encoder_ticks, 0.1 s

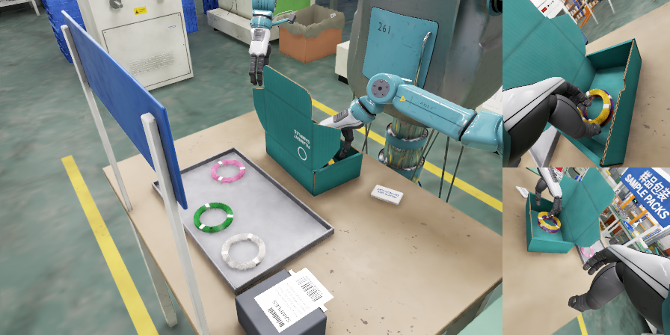R joints 42 96 -61 136 70 -33 10, 338 -309 162, 0 0 -100, 79 61 0, 61, tips 15 9 124, 21 85 125, 4 84 125. L joints 44 33 -76 123 23 -68 41, 359 26 66, 1 -1 -100, -73 68 -2, 41, tips 15 -18 125, 21 -74 126, 4 -74 125. Torso joints 363. Base. Camera 958 603 657, -41 -68 -61, -83 56 -6
2524,3146,1359,3595,2843,1669,2161,61,15,9,124,21,85,125,4,84,125,2553,2426,1187,3444,2307,1273,2516,41,15,-18,125,21,-74,126,4,-74,125,363,0,0,2048

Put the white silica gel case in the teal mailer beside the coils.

2524,3146,1359,3595,2842,1669,2162,61,15,9,124,21,85,125,4,85,125,2590,2437,1203,3481,2374,1246,2490,70,15,-1,125,21,-91,126,4,-91,125,363,0,0,2048
